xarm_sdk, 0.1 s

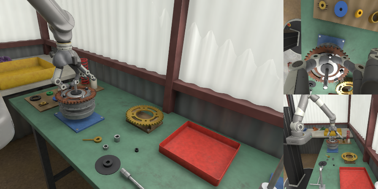R 427 224 884, 0 0 -100, 96 28 0, 7, tips 0 -17 158, 30 121 160, 0 12 160, -30 124 158. Base. Camera 140 -581 1243, 61 66 -44, 75 -66 5
arm.set_servo_cartesian([427.0, 224.4, 883.6, -179.8, 0.0, 106.1])
arm.set_gripper_position(37)
arm.move_thumb(0.0, -17.5, 157.9)
arm.move_index(30.3, 121.4, 160.0)
arm.move_middle(0.0, 12.5, 160.2)
arm.move_ring(-30.3, 124.1, 157.6)
base.move(0.0, 0.0, 0.0)

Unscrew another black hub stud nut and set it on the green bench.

arm.set_servo_cartesian([426.1, 224.9, 883.4, -179.8, 0.0, 129.1])
arm.set_gripper_position(0)
arm.move_thumb(0.0, -14.8, 156.4)
arm.move_index(30.3, 118.4, 162.0)
arm.move_middle(0.0, 8.4, 157.8)
arm.move_ring(-30.3, 118.1, 162.5)
base.move(-0.1, 0.0, 0.0)
